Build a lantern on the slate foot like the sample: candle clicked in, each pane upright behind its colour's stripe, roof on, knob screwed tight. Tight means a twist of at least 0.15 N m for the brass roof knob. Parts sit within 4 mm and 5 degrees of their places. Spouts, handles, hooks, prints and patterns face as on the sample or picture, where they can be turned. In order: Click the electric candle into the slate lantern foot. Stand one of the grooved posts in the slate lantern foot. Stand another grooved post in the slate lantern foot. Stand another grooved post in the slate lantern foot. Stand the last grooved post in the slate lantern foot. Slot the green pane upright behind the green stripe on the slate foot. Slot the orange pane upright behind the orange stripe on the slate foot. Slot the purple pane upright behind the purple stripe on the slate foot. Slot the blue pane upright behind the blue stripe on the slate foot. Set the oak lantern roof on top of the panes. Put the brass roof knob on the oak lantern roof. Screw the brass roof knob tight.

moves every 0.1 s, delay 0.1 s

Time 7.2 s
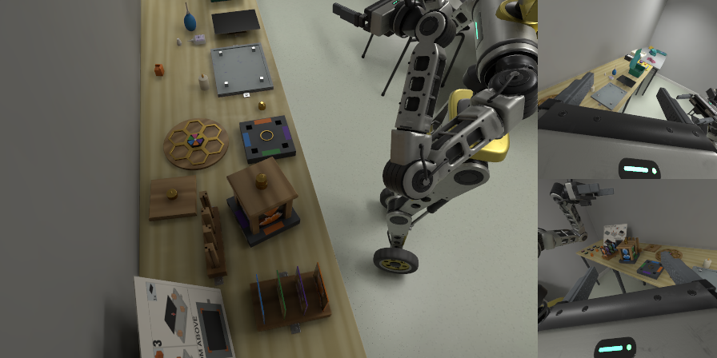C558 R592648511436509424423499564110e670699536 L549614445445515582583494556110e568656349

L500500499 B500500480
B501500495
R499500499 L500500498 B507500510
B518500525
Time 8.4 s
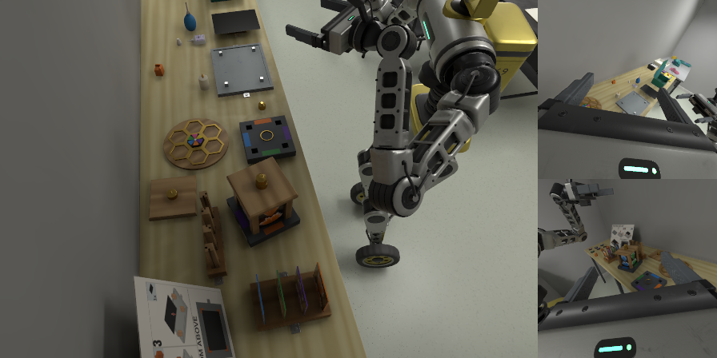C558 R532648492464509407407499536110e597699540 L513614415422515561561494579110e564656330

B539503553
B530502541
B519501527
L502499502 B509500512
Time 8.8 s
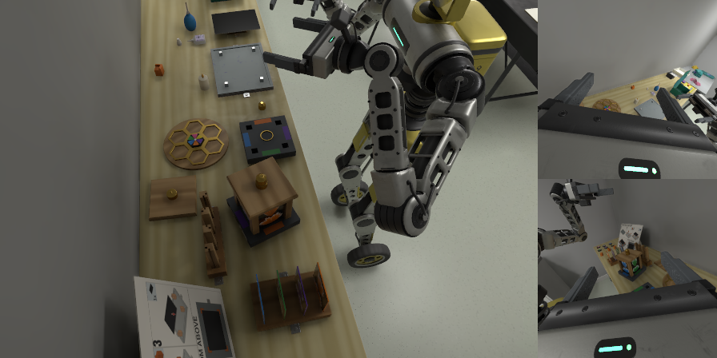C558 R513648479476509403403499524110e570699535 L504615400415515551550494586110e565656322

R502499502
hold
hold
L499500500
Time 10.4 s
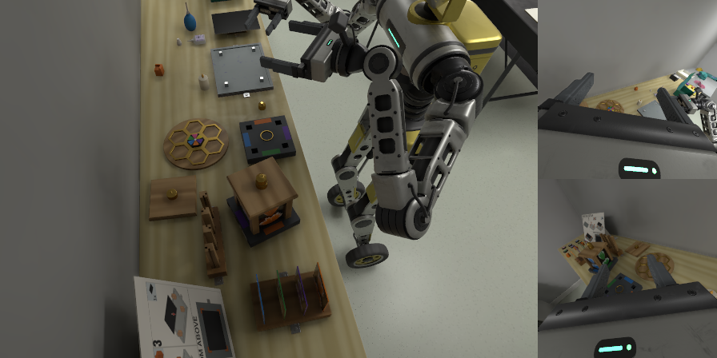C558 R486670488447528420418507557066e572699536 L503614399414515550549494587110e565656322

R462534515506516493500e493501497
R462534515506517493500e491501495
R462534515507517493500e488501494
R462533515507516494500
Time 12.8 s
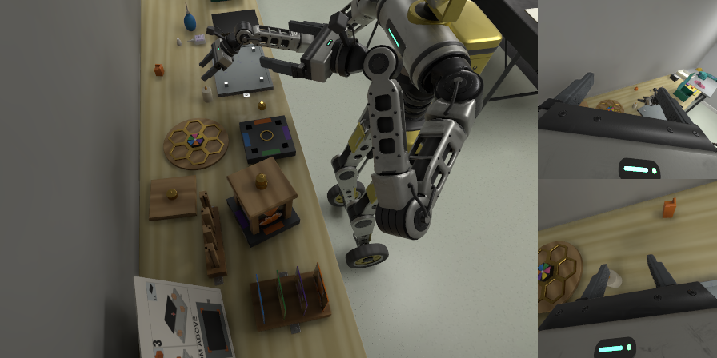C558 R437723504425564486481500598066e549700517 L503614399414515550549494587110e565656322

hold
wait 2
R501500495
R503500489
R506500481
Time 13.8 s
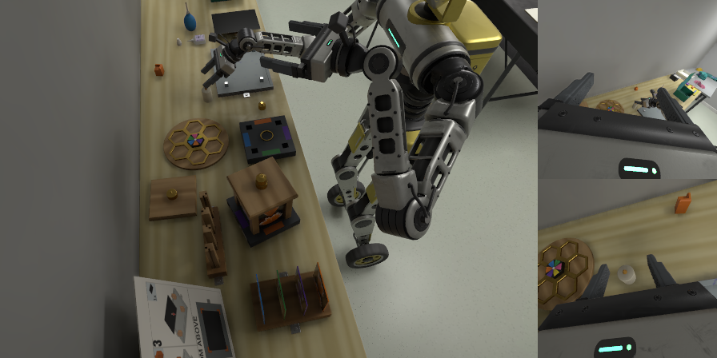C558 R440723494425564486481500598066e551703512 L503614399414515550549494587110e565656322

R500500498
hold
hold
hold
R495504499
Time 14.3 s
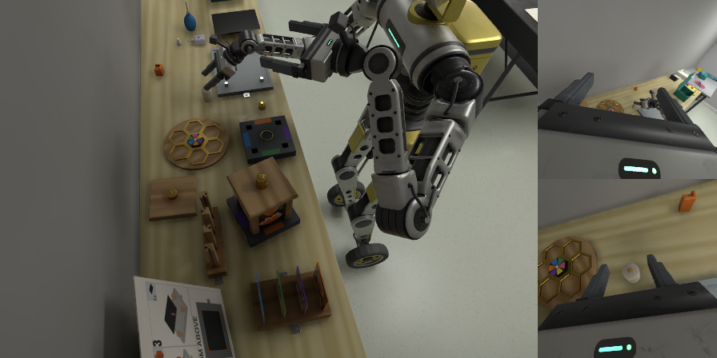C558 R440723493425564486481500598066e551703512 L503614399414515550549494587110e565656322

R491510498
R491519497
R493527498
R496530499
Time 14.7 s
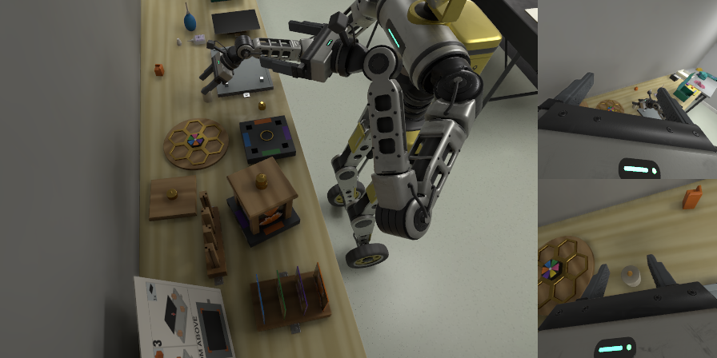C558 R437731492425564486481500598066e549702510 L503614399414515550549494587110e565656322

R499529500
R501523500
R501516500
R501508500
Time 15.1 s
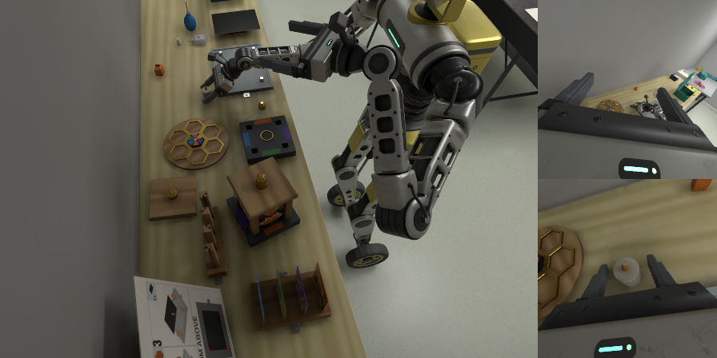C558 R437741492425564486481500598066e550702509 L503614399414515550549494587110e565656322

hold
R500500500
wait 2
R500500500500500500460
R500500500500500500460
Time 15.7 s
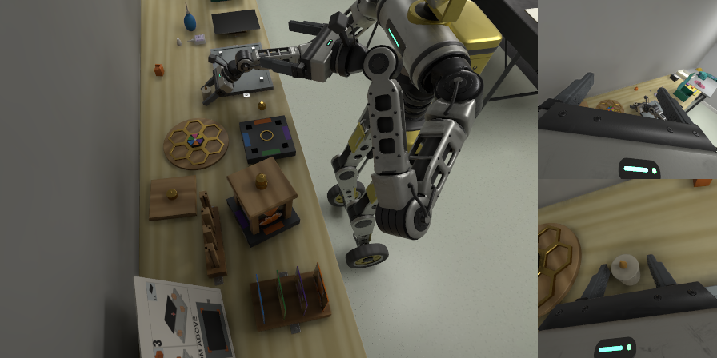C558 R437741492425564486481500598055e550703509 L503614399414515550549494587110e565656322

R500500500500500500460
R500500500500500500490
R500500500500500500490
R500500500500500500490
R500499500
R500493500
R500484500
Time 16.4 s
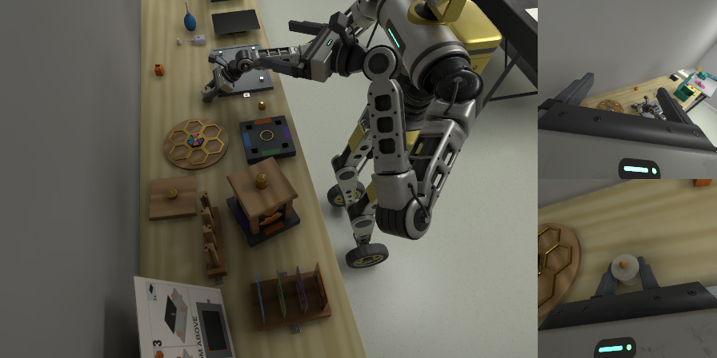C558 R437741492425564486481500598035e550703509 L503614399414515550549494587110e565656322

R500471500
R501462499e498499502
R507461493500496500500e501500504
R516467484500491500500e505501507
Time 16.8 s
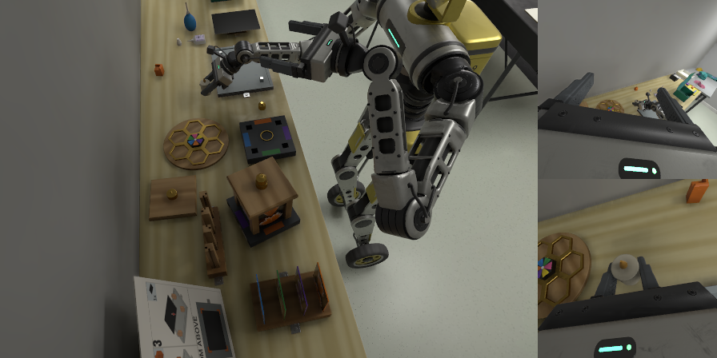C558 R437728491425564485481500598035e549702511 L503614399414515550549494587110e565656322

R525478476500487500500
R532488469500484500500
R535496467500482500500
R535499467499481500500
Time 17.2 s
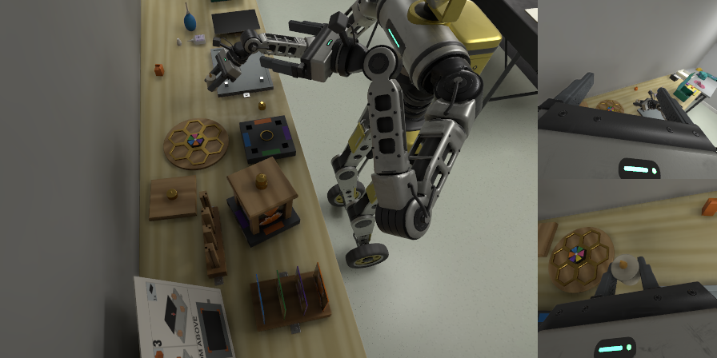C558 R449719480429564471461499592035e556704515 L503614399414515550549494587110e565656322

R535501467499482500500
R535501467500482500500
R536500467500482500500
R536500468500482499500
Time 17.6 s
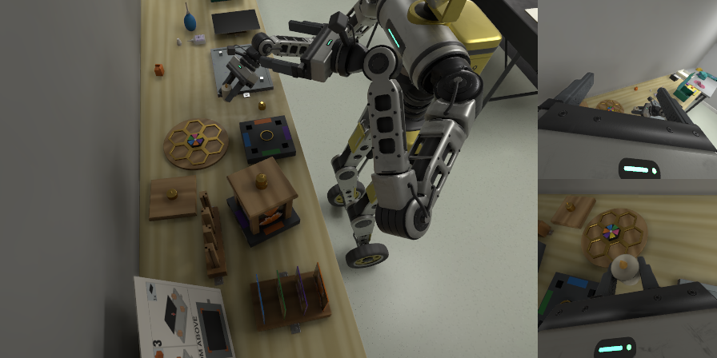C558 R464719465440564452437499578035e561705519 L503614399414515550549494587110e565656322

R536500468500482499500e507501502
R536500468500482500500e506502500
R536501468500482500500e505501501
R536501469500482500500e502501501
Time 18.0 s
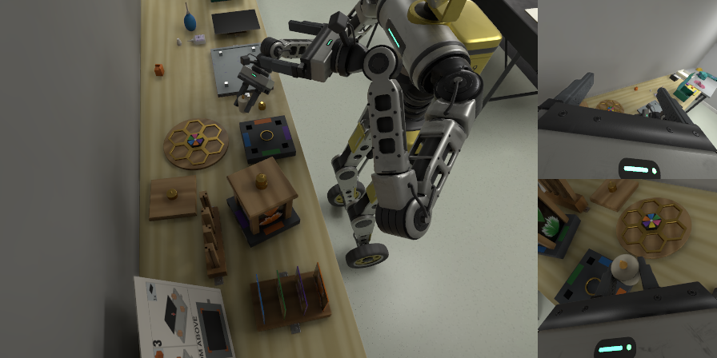C558 R480719451455564438419499559035e564705520 L503614399414515550549494587110e565656322

R534501471500483500500e501501499
R531503474500484500500e501501497
R523505481499488500500
R514506488499493499500
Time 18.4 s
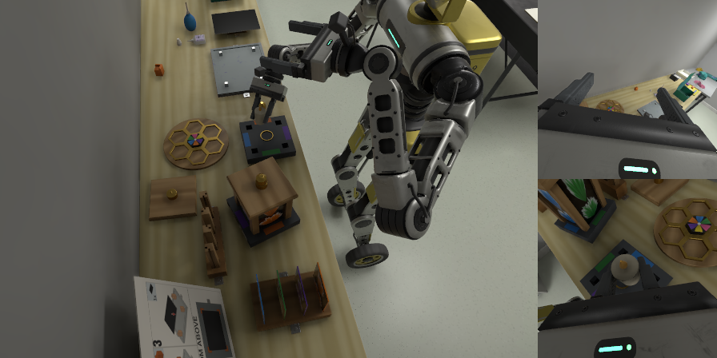C558 R493720439471565429407499537035e565706519 L503614399414515550549494587110e565656322

R506504494
R502501498500499500500
hold
hold
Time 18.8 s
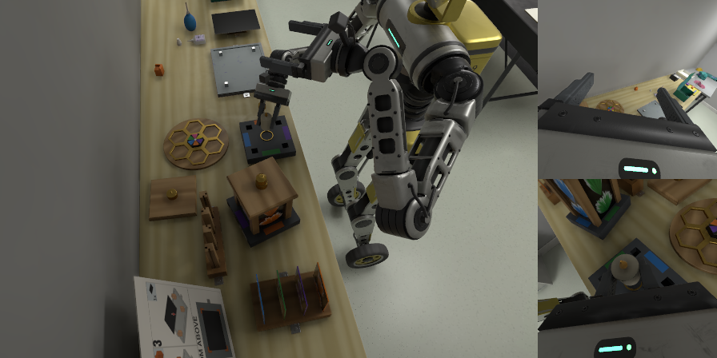C558 R496722436475564428406500533035e565706519 L503614399414515550549494587110e565656322

hold
R499507501
R500515501
R500521500
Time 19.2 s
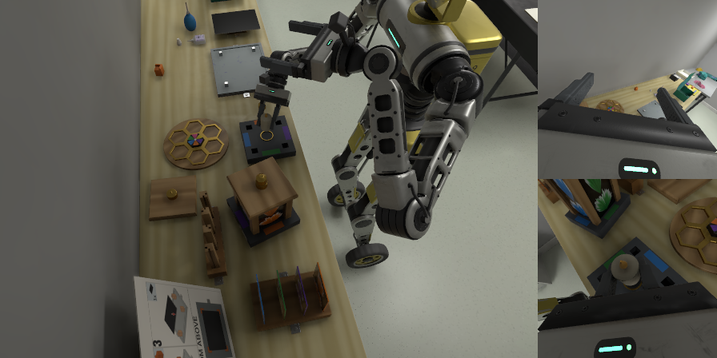C558 R496725437475564428406500533035e566706519 L503614399414515550549494587110e565656322

R500522500
R500519500500501500500
R501514500
R500510500
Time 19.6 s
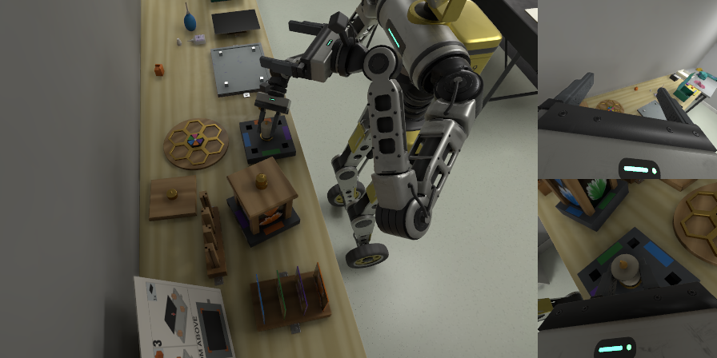C558 R496733437474564428406500534035e568707518 L503614399414515550549494587110e565656322

R499508499
R499508498
R499510498
R499510497
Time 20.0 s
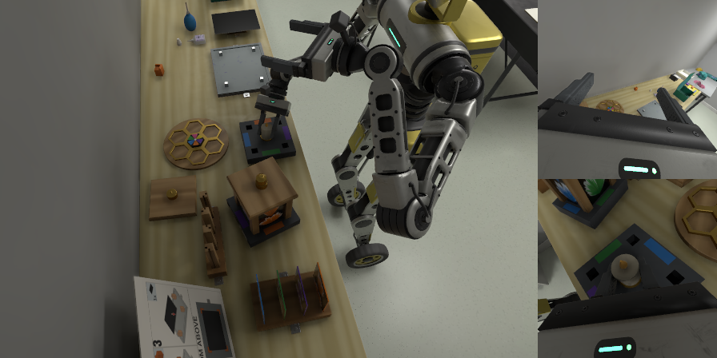C558 R496734437474564428406500534035e568707518 L504614400414514550549494587110e565656322

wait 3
R499506499
R500502500
R500501500
hold
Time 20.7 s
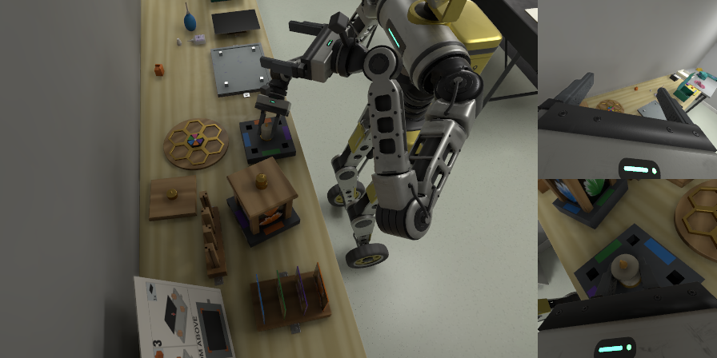C558 R496734437474564427406500534035e569707518 L503614399414515550549494587110e565656322

hold
hold
R500501500501500500519 L497506496500499499460
L493513491499497497460
L488523483499495495460
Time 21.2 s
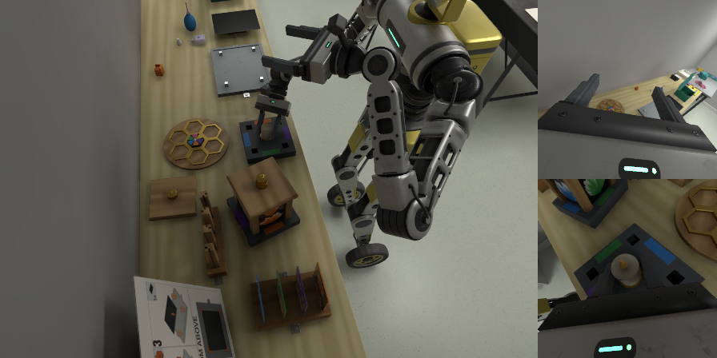C558 R496734437474564428406500533054e569707518 L502617398414517548547493588070e566657322

R499498500 L484532477498493493466
R499492500 L481537472498492491500
R500483500 L479540470498491491500
R500470500 L479541470498491491500
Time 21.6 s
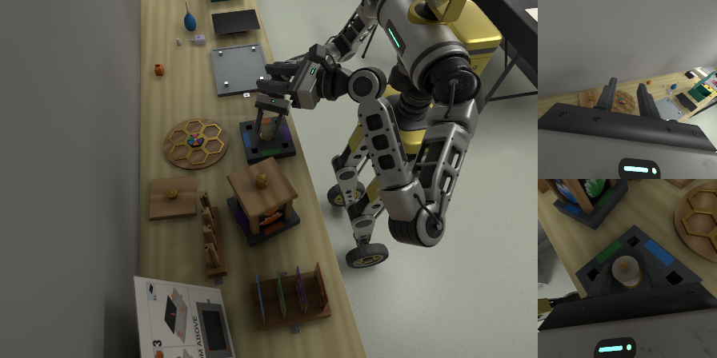C558 R496731437474564428406499534054e568707519 L494632386412528537536491593036e574661319

R499459500e488497500 L480541470498491491500
R496452503500501499500e483495499 L480540470498490491500
R490451507501502499500e477492499 L480540470497490490500
R481455514502504499500e472489501 L480540470497491490500
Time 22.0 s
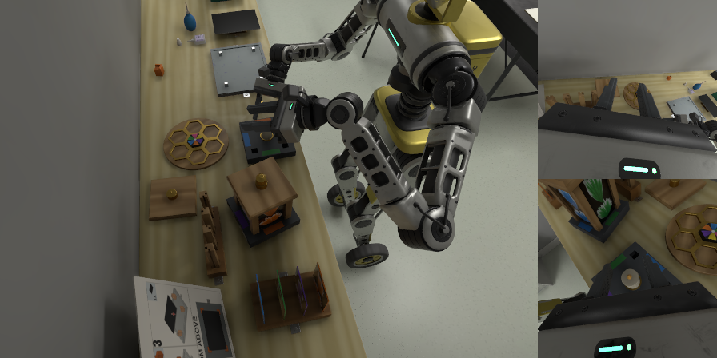C558 R494711438473565429406500535054e560704519 L484650373412542523521491597036e578664319

R473460519502506499500e470487501 L480541471498491491500
R469463522503507499500 L480540471498491491500
R468464523503507499500 L481540471498491491500
R469466523502507499500 L481540470498491491500
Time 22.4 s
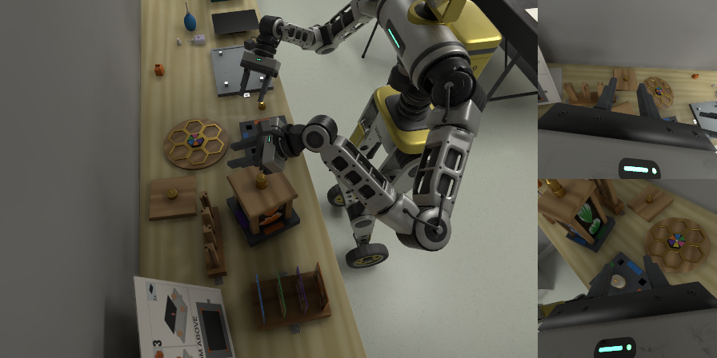C558 R481694448467568435410500544054e547697520 L475668361417554510507492599036e577668320

R472469521502507498500 L481540470497491491500
R480476515502505499500 L481539470497490491500
R487485509502503500500 L481540471498490491500
R494493505 L482540471498491491500
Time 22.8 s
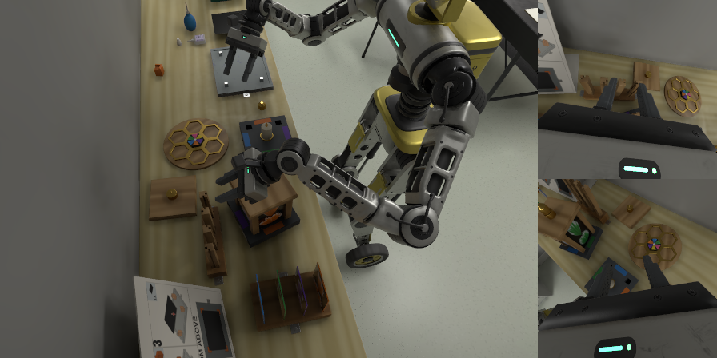C558 R472683455464571439414500551054e538690521 L467685348425566497492496600036e572671324

L482539472498492491500
L482538478498493493500
L483536484499495496500
L487532491
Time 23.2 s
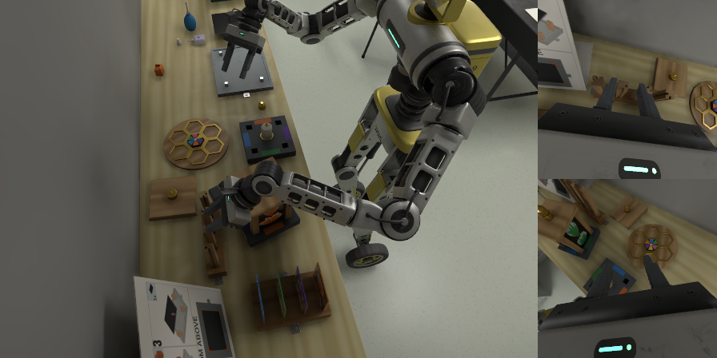C558 R472683455464571439414500551054e538690521 L459702338433573488482500598036e565674330

L492526497
L497521500
L500515500
L500508500
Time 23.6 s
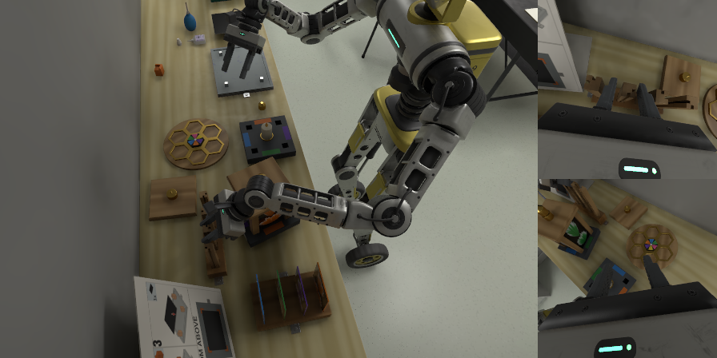C558 R472683455464571439414499551054e538690521 L457712337433573488482500598036e565677332

hold
hold
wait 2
L500500500500500500464
hold
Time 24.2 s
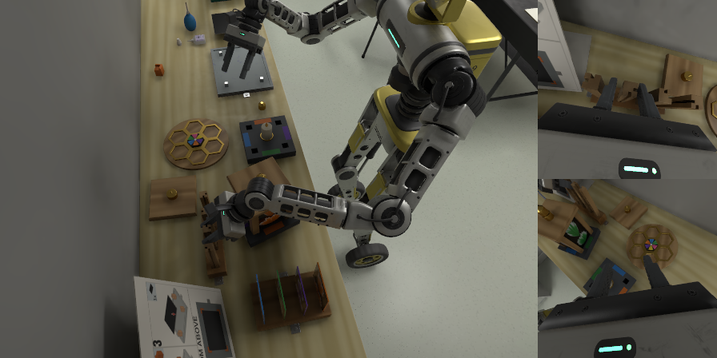C558 R472683455464571439414500551054e538690521 L457713337433573488482500598031e565677333

hold
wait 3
L500496500
L500489500
L500476500
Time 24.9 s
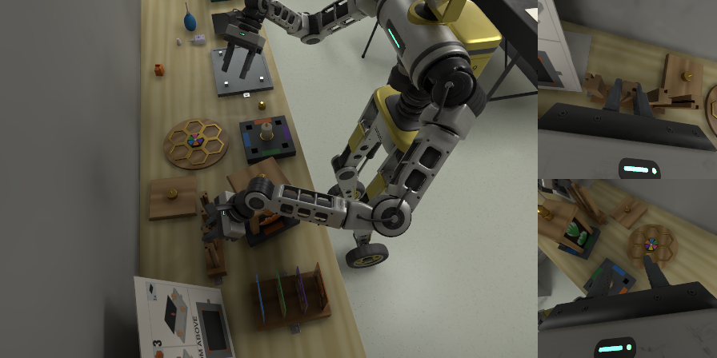C558 R472683455464571439414500551054e538690521 L457712337433573488482500598020e565677332

L500463500
L500454500
L500450500
L500448500
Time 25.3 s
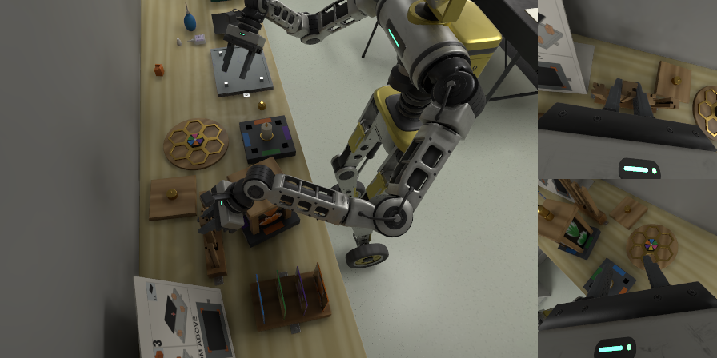C558 R472683455464571439414500551054e538690521 L457695337433573488482500598020e562670330

L500447500
L502448505
L504450512
L508457522
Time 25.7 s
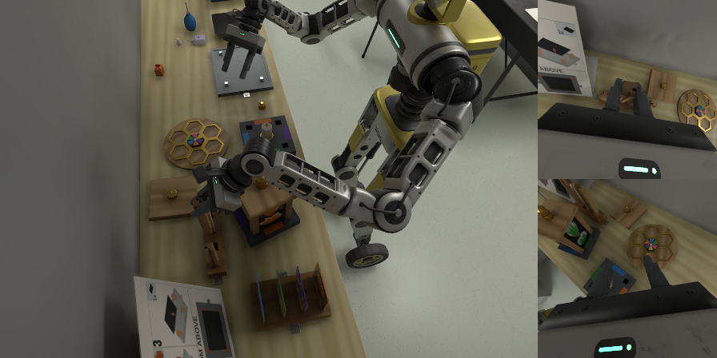C558 R472683455464571439414500551054e538690521 L457672339433573488482500598020e557661329

L512467533
L515479541
L517490546500499500500
L518497549
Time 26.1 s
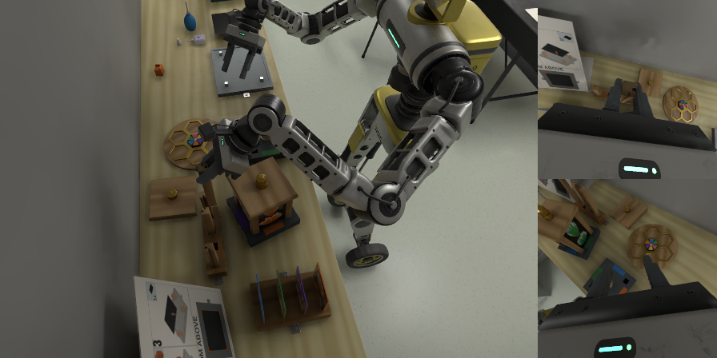C558 R472683455464571439414500551054e538690521 L463659354433573487481500598020e553659332

L518500549
L518501549500500499500e488494510
L518501549e488486507
L518504549e487482508
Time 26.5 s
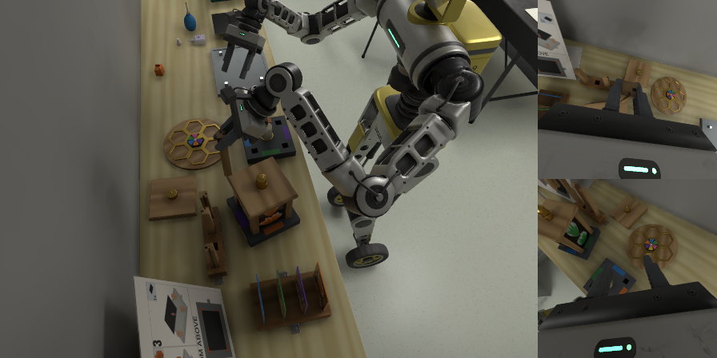C558 R472683455464571439414500551054e538690521 L472659375433573486480500598020e548657337

L518510548e487482509
L517517545e487483511
L516525542e487488514
L515531538500499500500e488493514
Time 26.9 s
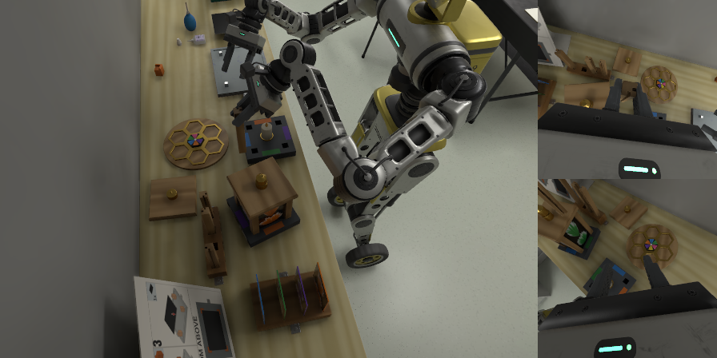C558 R472683455464571439414500551054e538690521 L481666397433573486480500598020e542650341

L513536534e489502516
L512540531e490505517
L511543530e491508517
L510541528e491506517
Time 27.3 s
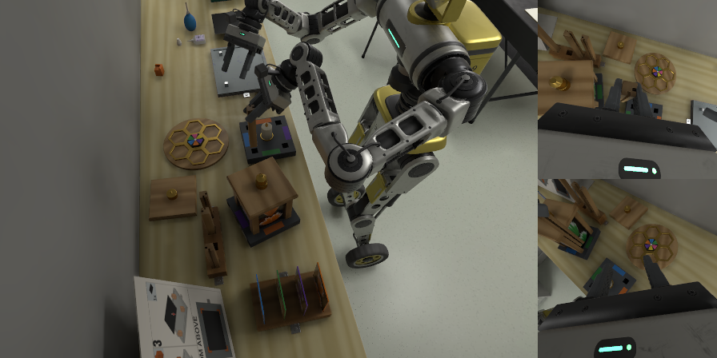C558 R472683455464571439414499551054e538690521 L486681410433573485479501598020e538651349

L510540526e492510519
L508533520e495513516
L505524512
L502514505
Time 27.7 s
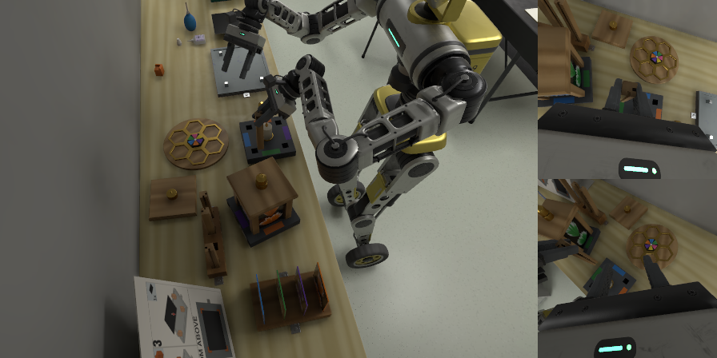C558 R472683455464571439414500551054e538690521 L490697420433573486479500598020e535656356

hold
L500501500
hold
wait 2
L495502502
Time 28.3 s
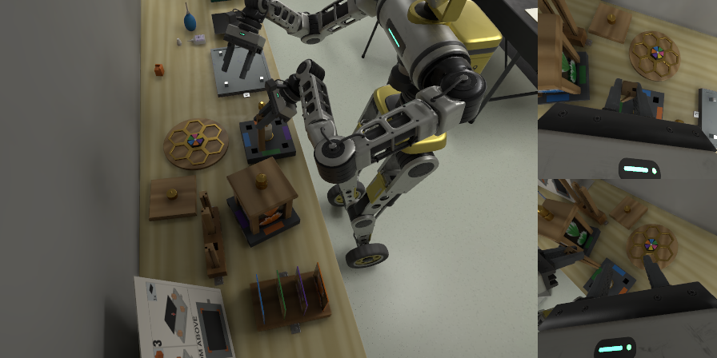C558 R472683455464571439414500551054e538690521 L490700420433573486480500598020e536657356

L491506505
R499500500 L487510509
L485512510500499500500
L490512506
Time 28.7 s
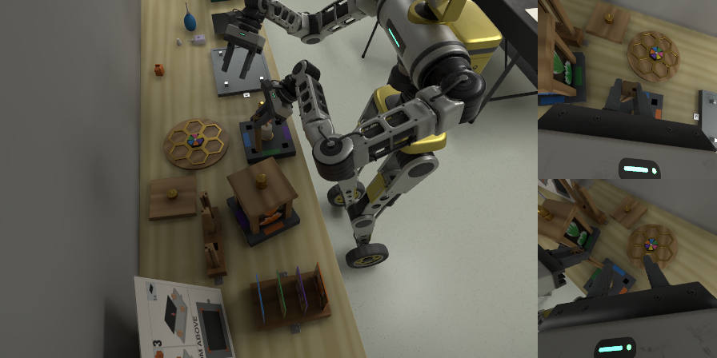C558 R472683455464571439414500551054e538690521 L486703423433573485479501598020e534659361

L497511502
L500509500
L500507500
L500507501
